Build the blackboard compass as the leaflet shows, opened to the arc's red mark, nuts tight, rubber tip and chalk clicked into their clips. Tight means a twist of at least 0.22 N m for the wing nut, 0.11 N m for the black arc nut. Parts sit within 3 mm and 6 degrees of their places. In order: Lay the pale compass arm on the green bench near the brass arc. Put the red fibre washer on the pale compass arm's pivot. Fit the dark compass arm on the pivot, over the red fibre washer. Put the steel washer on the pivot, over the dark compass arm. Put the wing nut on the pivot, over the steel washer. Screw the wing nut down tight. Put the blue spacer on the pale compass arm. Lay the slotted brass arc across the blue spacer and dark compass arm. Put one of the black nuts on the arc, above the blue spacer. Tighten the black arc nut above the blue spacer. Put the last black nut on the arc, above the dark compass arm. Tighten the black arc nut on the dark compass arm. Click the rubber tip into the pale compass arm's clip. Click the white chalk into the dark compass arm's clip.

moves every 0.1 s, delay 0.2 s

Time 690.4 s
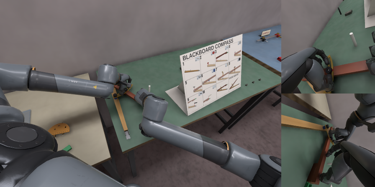C549 R507632348534584542431492572035t517511624i527582625m506544575r487540567e582597263 L477636374500600500471499404015t517476608i526432609m506456575r487460566e397552310 E525549

Li500505500
Lt500502500i500505500
Li500505500
hold
Lt500496499i500503498
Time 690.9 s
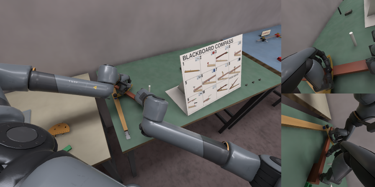C549 R507632349534584542431492572035t517511623i527582625m506544575r487540567e582597263 L477636374500600500471500404010t517475608i525440609m506456575r487460566e397552310 E525549

Lt501492497i500505496m500500497r500500497
Lt501490497i499508495
Lm500500497r500500497
L501501501500501499500t501494498i500506497m500500497r500500497
L501501501500509499500t501497499i500504498m500500497r500500497
